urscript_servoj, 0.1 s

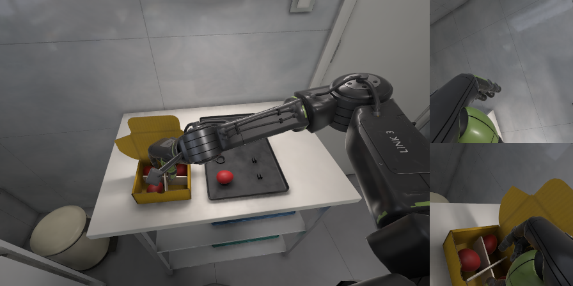R joints 92 26 -104 116 43 -52 74, 443 52 928, 8 16 -98, 79 59 16, 27, tips 15 17 124, 15 75 125, 6 44 73, -10 40 64, -22 40 58. L joints 3 37 86 128 93 -97 94, 272 465 1202, 72 -68 11, -68 -67 31, 96, tips 15 12 123, 21 -106 124, 4 -106 125, -13 -107 122, -28 -104 102. Torso joints 402. Base. Head -13 46. Camera 99 -17 1373, 68 -16 -72, -23 -97 0
servoj([1.6062, 0.4503, -1.8080, 2.0197, 0.7451, -0.9081, 1.2981]) # right
rq_move(183) # right
set_thumb([0.015, 0.017, 0.124]) # right
set_index([0.015, 0.075, 0.125]) # right
set_middle([0.006, 0.044, 0.073]) # right
set_ring([-0.010, 0.040, 0.064]) # right
set_little([-0.022, 0.040, 0.058]) # right
servoj([0.0555, 0.6536, 1.4947, 2.2279, 1.6259, -1.6933, 1.6353]) # left
rq_move(0) # left
set_thumb([0.015, 0.012, 0.123]) # left
set_index([0.021, -0.106, 0.124]) # left
set_middle([0.004, -0.106, 0.125]) # left
set_ring([-0.013, -0.107, 0.122]) # left
set_little([-0.028, -0.104, 0.102]) # left
set_torso([0.402])
set_base([0.000, 0.000, 0.0000])
set_head([-0.2307, 0.8034])

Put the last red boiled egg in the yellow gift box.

servoj([1.5587, 0.5090, -1.7927, 2.1140, 0.5838, -1.0567, 1.4465]) # right
rq_move(185) # right
set_thumb([0.015, 0.018, 0.124]) # right
set_ring([-0.010, 0.040, 0.066]) # right
set_little([-0.022, 0.040, 0.059]) # right
servoj([0.0553, 0.6530, 1.4950, 2.2253, 1.6251, -1.6936, 1.6332]) # left
set_base([0.000, 0.000, 0.0002])
